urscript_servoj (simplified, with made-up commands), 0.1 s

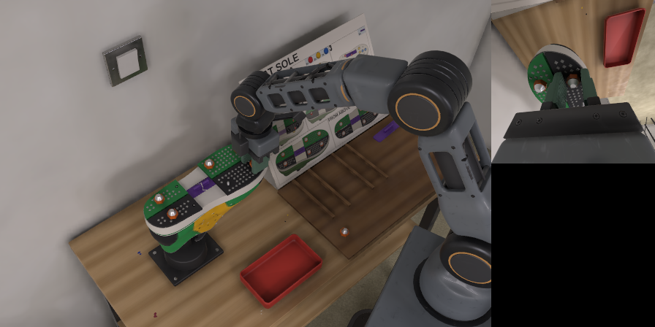R joints 2 25 99 0 57 -71, 525 -16 226, 0 0 -100, -93 37 0, 27. Torso joints 516. Camera 141 633 1118, 34 -54 -77, -85 -52 -1
servoj([0.0359, 0.4337, 1.7213, 0.0015, 0.9869, -1.2319])
rq_move(182)
set_torso([0.516])

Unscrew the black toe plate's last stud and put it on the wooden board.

servoj([0.0341, 0.4304, 1.7232, 0.0015, 0.9876, -0.7415])
